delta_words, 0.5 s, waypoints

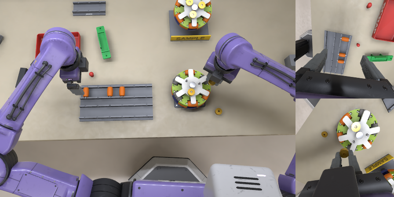R 226 829 317, 0 100 1, -85 0 52, 23. L -220 788 307, 0 100 0, -3 0 100, 94. Base. Camera 963, 0 96 29, 100 0 0

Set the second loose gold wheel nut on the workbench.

R right 72 down 73 near 20 cw 12 close 8 L right 1 tipaway 0 B500500500
